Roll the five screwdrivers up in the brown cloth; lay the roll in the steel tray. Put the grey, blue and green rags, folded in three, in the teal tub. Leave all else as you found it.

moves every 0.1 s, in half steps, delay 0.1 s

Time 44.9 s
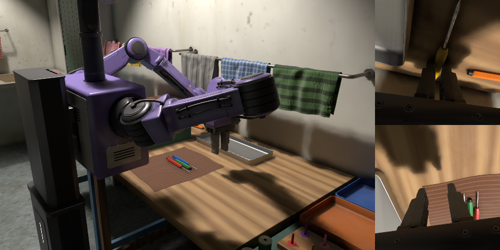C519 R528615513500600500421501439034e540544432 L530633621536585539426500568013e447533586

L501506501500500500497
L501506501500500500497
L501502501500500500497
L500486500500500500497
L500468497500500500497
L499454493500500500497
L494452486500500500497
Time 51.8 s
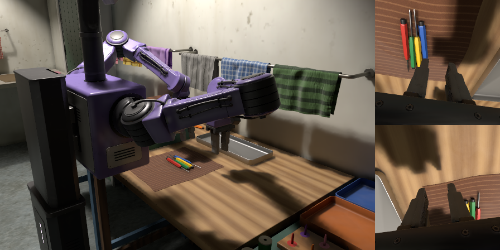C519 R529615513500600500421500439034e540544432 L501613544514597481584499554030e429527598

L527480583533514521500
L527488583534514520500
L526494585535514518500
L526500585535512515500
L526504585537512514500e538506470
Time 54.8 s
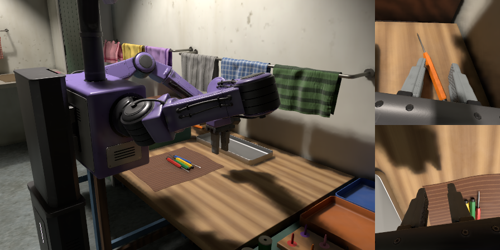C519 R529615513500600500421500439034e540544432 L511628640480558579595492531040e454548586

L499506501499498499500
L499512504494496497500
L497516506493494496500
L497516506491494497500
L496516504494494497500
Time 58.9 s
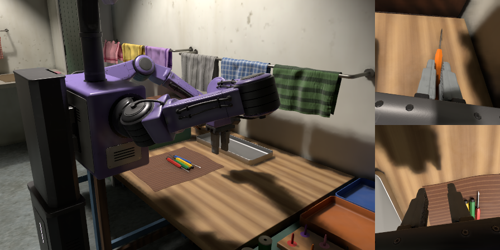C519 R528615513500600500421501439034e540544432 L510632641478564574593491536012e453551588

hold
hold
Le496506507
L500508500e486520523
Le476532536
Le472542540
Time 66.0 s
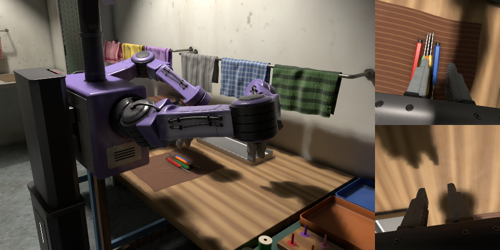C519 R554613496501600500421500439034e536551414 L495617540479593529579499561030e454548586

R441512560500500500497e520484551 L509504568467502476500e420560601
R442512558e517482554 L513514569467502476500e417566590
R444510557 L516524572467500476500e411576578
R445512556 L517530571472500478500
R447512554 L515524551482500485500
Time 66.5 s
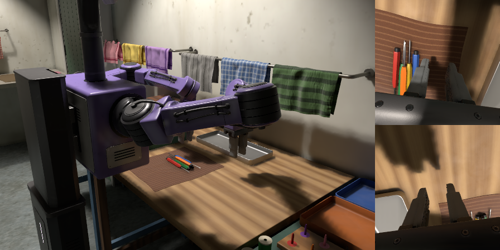C519 R542615508501600500420501439031e539548424 L498620554495600506580500561030e439560604

R448514553 L507512524491500492500
R451514550501500501500
R451514547
R451516547e506498557
R452516548
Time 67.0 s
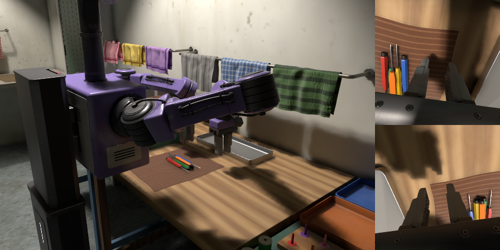C519 R531619520500600500421500439031e541544438 L499622558500600500580500560030e432566608

R455518546
R459516541
R470512527
hold
hold
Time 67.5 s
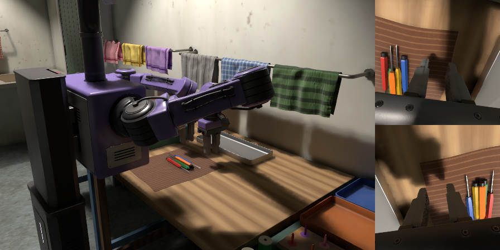C519 R522622529500600500421500439031e541543450 L499622558500600500580500561030e432566608

hold
hold
hold
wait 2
R500502500e503500503 Le500498500
Re504496504 L500502500e500494500
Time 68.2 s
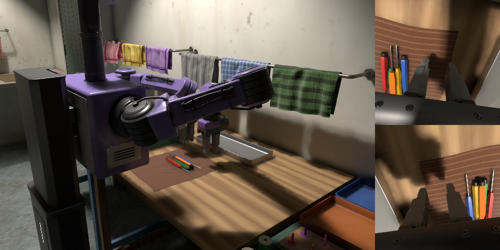C519 R522622529500600500421500439031e541543451 L499622558500600500580500561030e432566608

Re506490506 Le500492500
Re504486507 Le500490500
Re504482507 Le500488500
Re503480508 Le500484497
Re504478510 Le500482497
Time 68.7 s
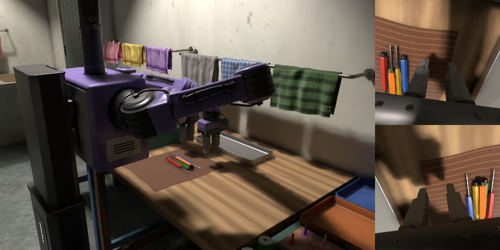C519 R522622529500600500420500439031e542541452 L499622558500600500580500561030e432564608

Re504478510 Le500482497
Re504478510 Le500482497
Re504478510 Le500480497
Re503476511 Le499478496
Re503476511 Le499478496
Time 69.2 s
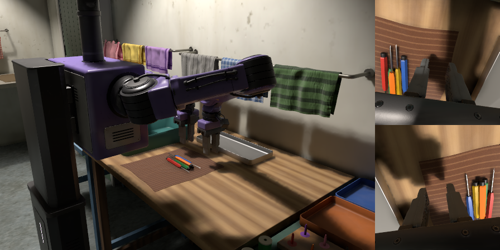C519 R522622529500600500421500439031e543536454 L499623558500600500580500561030e432560608

Re503476511 Le499480496
Re503478511 Le500480494
Re503478511 Le500478494
Re501478510 Le499478493
Re500478511 Le499476493
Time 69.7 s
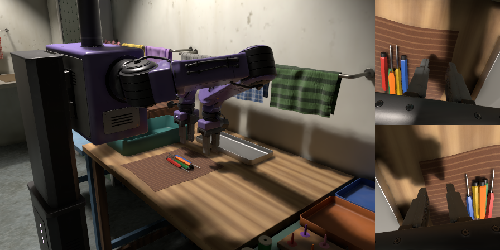C519 R522622529500600500421500439031e544531457 L499623558500600500580500561030e431555606

Re500478511 Le499478493
Re500480511 Le499478493
R500498500e500482508 L500498500e499482493
Re500486506 Le500486494
Re499490504 Le499490496
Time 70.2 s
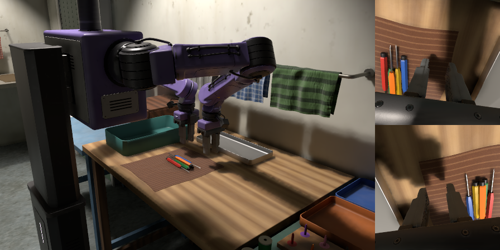C519 R522622529500600500421500439031e544525459 L499622558500600500580500561030e431550604

R500498500 L499498499
hold
hold
hold
R500502500 L501502501
R501522501 L503522503
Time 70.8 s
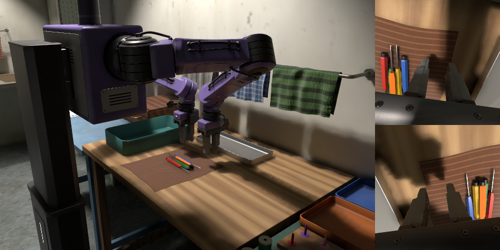C519 R522622529500600500421500439031e544525460 L499622558500600500580500561030e431549604

R504542501 L506542506500500500503
R506550503 L506550506
R504544504 L506546506
R503536503 L504536501e500522489
R500526500 L501526501
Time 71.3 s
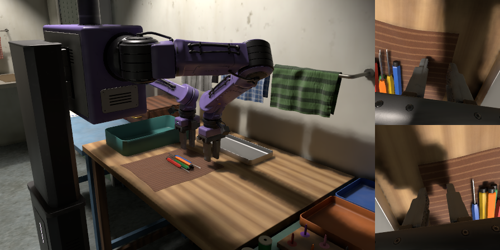C519 R523630529500600500421500439031e543529462 L500630559500600500580500561033e432552602

R499518499 L500516500
R500512500 L500512500
Re500510497
hold
L500502500500500500497
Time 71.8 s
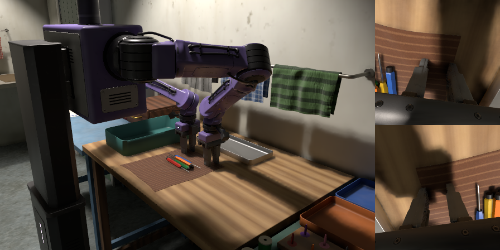C519 R523634529500600500421500439031e543531464 L500634559500600500580499561033e432555601

L500502500500500500509
hold
hold
hold
R499502499500500500495 L497502500499500501495
R497502497 L496502499
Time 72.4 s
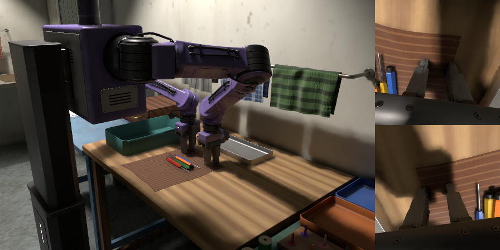C519 R523634529500600500421500439031e543532463 L501634559501600500580499561032e432555601

R496502496500500500496 L494502497500500500496
R496502496 L494502497
R496502496499500501496 L494502497500500500496
R496502496 L494502497
R496502496499500501496 L496502496501500501495
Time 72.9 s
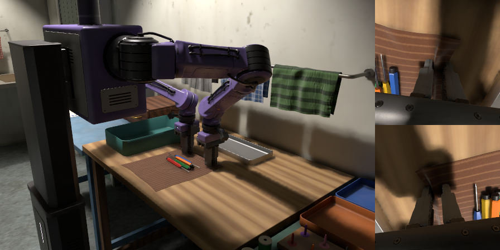C519 R522634529500600500421501439019e543532463 L500634559501600500580499560019e431555601

R494502494 L496502496
R494502494500500500496 L496502496500500500497
R494502494 L494502497499500501496
R494502494500500500497 L494502497499500501497
L494502497
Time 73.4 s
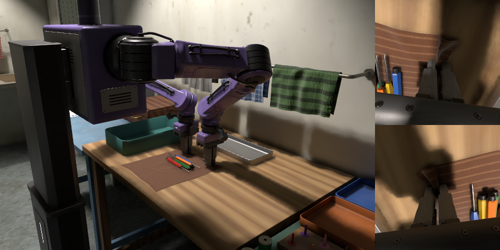C519 R521634528500600500421500439011e543531463 L499634558500600500580499561010e431554602

R496502496500500500497 L496502496500500500497
R496502496 L496502496
R494502494 L494502494
R494502494 L494502497
L496502499500500500497
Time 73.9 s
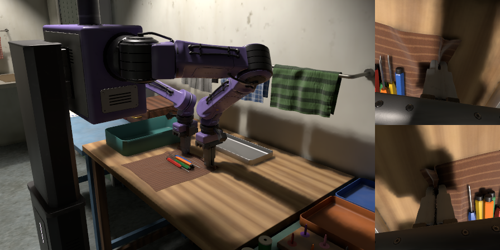C519 R520634527501600501421501439007e543531462 L498634557500600500580500561002e431554602

hold
hold
R497490497 L497490497499500501505
R496478496 L494478497
R493468496 L494468497500500500500e496488507
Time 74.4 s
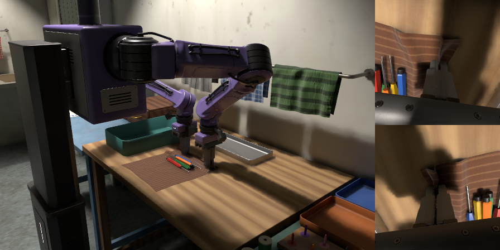C519 R519634527500600500421501439007e543531462 L497634557500600500580500561002e431554602

R491466494 L491466494501500499500e494488509
R490468493503500494500 L489468492506500494500e492490509
R487468490508500489500e503482486 L487470490510500490500
R484472487511500486500e504484482 L484472487511500486500
R482474485513500484500 L483474486513500484500
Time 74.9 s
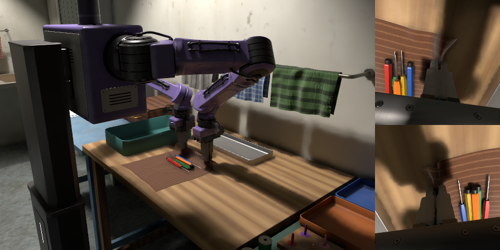C519 R517627525503600502421504439007e544526460 L495627555503600503580496560002e429551604

R480478483513500484500 L480476483513500484500
R477480483513500482500 L477480483514500483500
R476484482513500482500 L476484482514500483500
R474486480514500480500 L476488482515500482500
R473492479514500480500 L474492480515500482500e496510499
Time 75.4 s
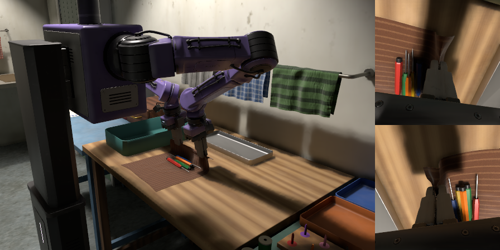C519 R513622522517598512422521440007e544523457 L491622552517598513578479559002e427549606

R473496479515500482500 L473496479514500480500
R473500479515500482500 L472500478515500482500
R473502479515500482500e497526511 L473502479515500482500
R473504479513500482500e496534516 L473504479515500482500
R473506479513500482500e497536517 L473506479513500482500
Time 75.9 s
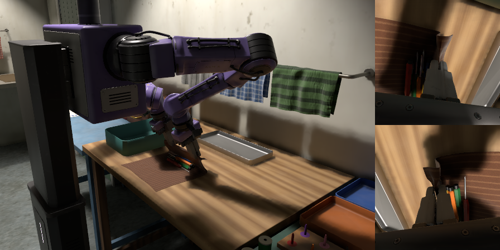C519 R507621517531592524427539444007e544525458 L485621547531592524573461556002e427552605

R474508480513500484500e493536521 L473508479513500484500
R474512480513500484500 L474512480511500486500
R476516482511500486500 L476514482511500486500
R477518483510500487500 L479516482511500486500
R484512487507500490500 L484514487
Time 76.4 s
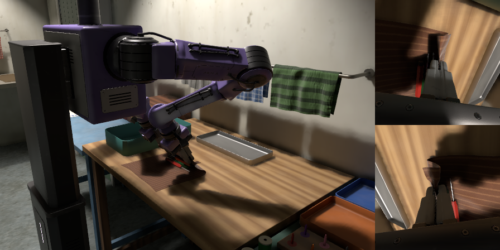C519 R501623513542585532433553448007e543534463 L479623543542585532568447551002e428557602

R493506493
hold
hold
hold
hold
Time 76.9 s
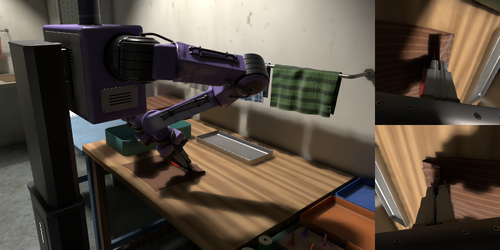C519 R499625511546582535435558450007e542538465 L477625541545582535565443550002e429560600

hold
hold
hold
hold
hold
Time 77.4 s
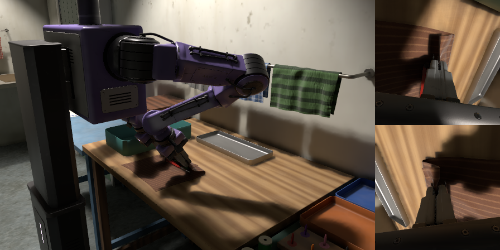C519 R499625511546582535435558450007e542538465 L477625541545582535565443550002e429560600

hold
R493504496497500503500 L493504496499500501500
R489508492497500506500 L489510492497500503500
R484512487496500507500 L483514489496500504500
R484514487496500507500 L484514487494500506500
R486516489493500507500 L486514489496500507500e494508497
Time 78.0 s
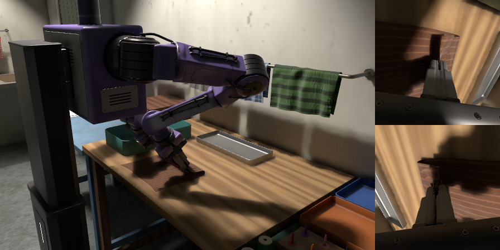C519 R497626510543584533434555449007e541539465 L475626540544584533566445551002e429560600

R487518490493500507500 L487516490494500509500e493508499
R489518492493500510500 L489520492493500510500
R489518492493500510500 L490520493492500509500
R494512494 L493514496494500506500
hold
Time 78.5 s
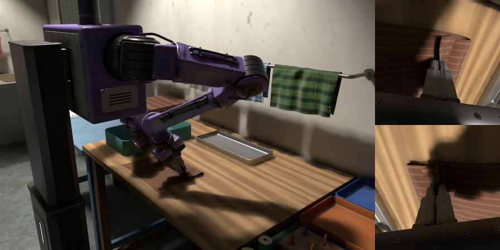C519 R495630508538588529430548447007e541539465 L472630538538588529570452553002e428561600

R499502499
hold
hold
hold
hold
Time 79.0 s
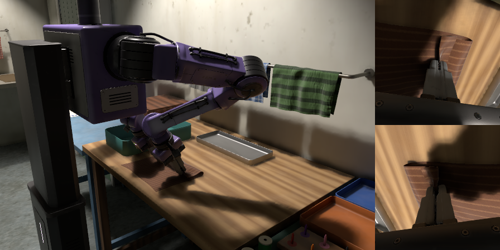C519 R494631508537588529430547446007e541540466 L472631538538588528570453554002e427561600

hold
R497498497500500500507 L497498497500500500510
R494496494500500500512 L494496494501500501515
R490490493499500501500 L491492492500500503500
R489486492497500503505 L490488490497500503505
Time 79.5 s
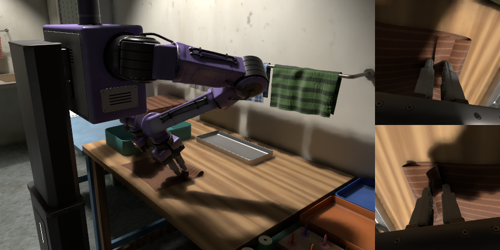C519 R494630507537588529430547446019e541540466 L471630537537588529570453553017e427561600

R490478493494500506500 L490482493497500503500
R493474496492500511510e506476486 L490476496496500504500
R497462503485500518500e511454477 L493466501492500511500
R500454511480500526510e514440469 L492456509486500520504e485468527
R504454521476500530500e511438472 L492448517480500526500e475458534
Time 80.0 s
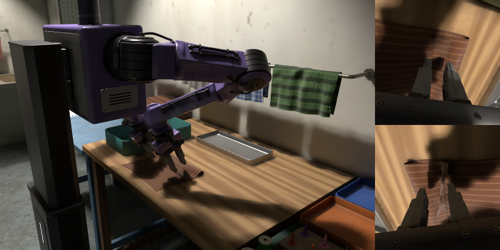C519 R492624506530593522426537443043e542535463 L469625536533591525573459555026e427560601

R503464528476500533512 L490446527480500526500e468452538
R503478534476500533500 L492452537482500524500e461452537
R503486540476500533512 L493458544483500523503e455456534
R503492545475500531500 L499466555483500523500e446462531
R503494551475500531512 L503470565483500520500
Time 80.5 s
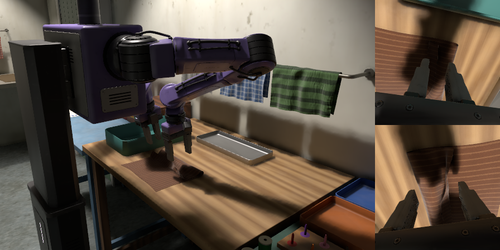C519 R493618513506600504421507439068e544525459 L468614543515598511578482559029e420550609

R503498557475500531500 L506476576483498520500
R503498557478500531500 L508482581485498518500
R500498540485500521500 L505490558489500514500
L503494528
R500500503499500504500 L500498506
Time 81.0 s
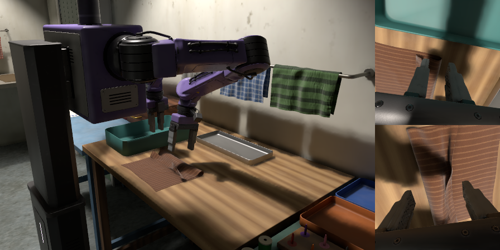C519 R494617524485598487422480440080e542526467 L469610559501600500580500561029e408542614

R499500499
hold
R497504500501502499500
R489518506506500491500
R480532509510500484500e493516521
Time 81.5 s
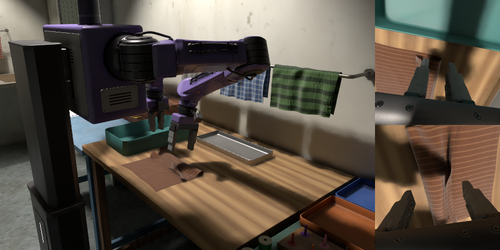C519 R493618525485598488422481441080e542526468 L469610559500600500580500560029e407542615

R475540511515500482500e488518533
R477542509515500482500e487522530
R484540507513500484500
R493538504508500489500
R497534503
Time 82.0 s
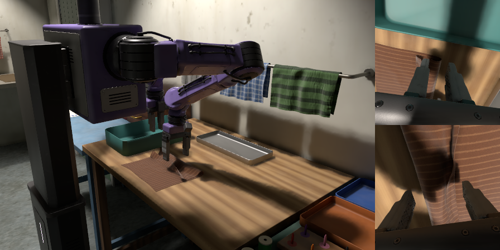C519 R489627527497600497421496439080e540530473 L469610559500600500580500560029e407542615

R499532501503500497500
R500530500503500497500
R500526500503500497500
R500516500
R500508500501500499500
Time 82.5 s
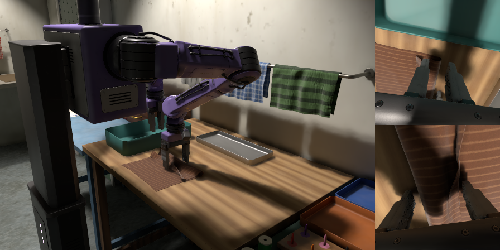C519 R489634527500600500421500439080e538534476 L469610559500600500580500560029e407542615

hold
hold
hold
R500498500500500500497
hold
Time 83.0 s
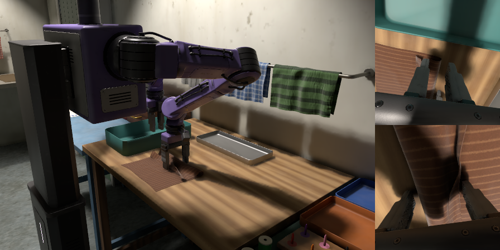C519 R489634527500600500421500439079e538534476 L469610559500600500580500560029e407542615

R500500500500500500497
R500500500
R500500500500500500497
hold
R501500501500500500497
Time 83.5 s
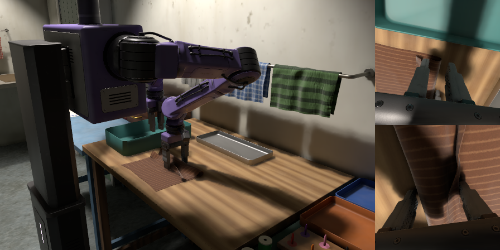C519 R489634527500600500421500439071e538534476 L469610559500600500580500560029e407542615

hold
R500500500500500500497
hold
R500500500500500500497
hold
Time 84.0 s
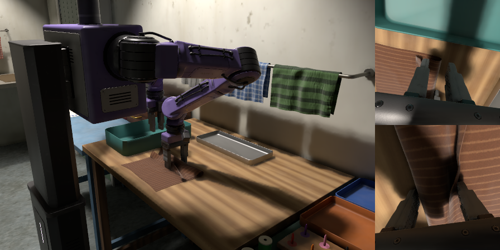C519 R489634527500600500421500439062e538534476 L469610559500600500580500560029e407542615

R501500501500500500497
hold
R500500500500500500497
R501500501
R501500501500500500497
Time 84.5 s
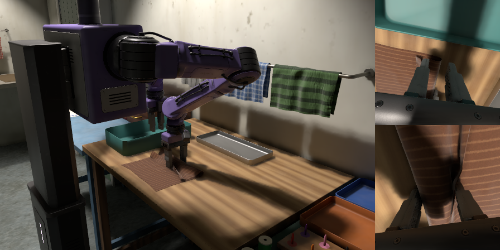C519 R489634527500600500421500439056e538534476 L469610559500600500580500560029e407542615

hold
R500498500500500500497
Re501504496
hold
hold
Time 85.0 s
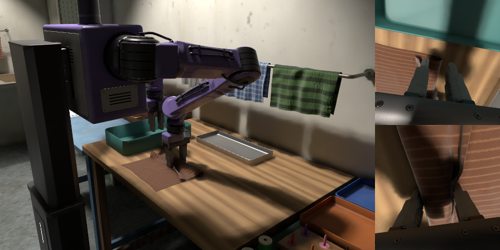C519 R489634527500600500421500439050e538534476 L469610559500600500580500560029e407542615

hold
R500500500500500500497
hold
R501500501500500500497
hold
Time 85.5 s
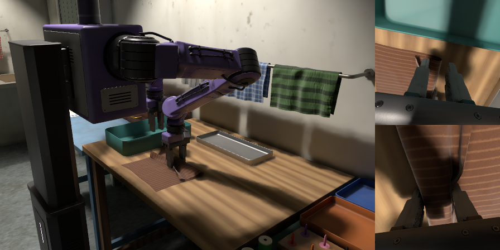C519 R489634527500600500421500439044e538535476 L469610559500600500580500560029e407542615

hold
R500500500
R500500500500500500497
hold
R501500499500500500497
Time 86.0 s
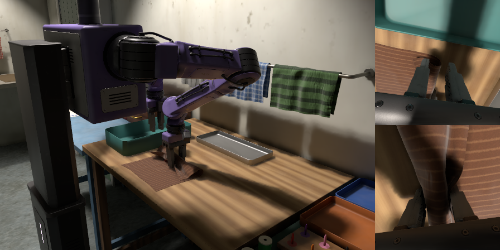C519 R489634528500600500421500439041e538535476 L469610559500600500580500560029e407542615

hold
hold
R500500500
hold
hold
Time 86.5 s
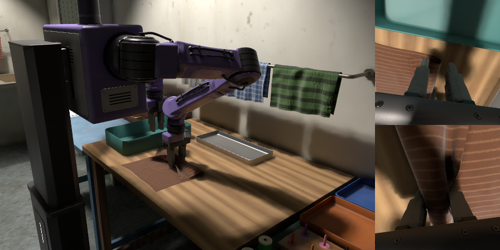C519 R490634528500600500421500439038e538535476 L469610559500600500580500560029e407542615

hold
hold
hold
hold
hold
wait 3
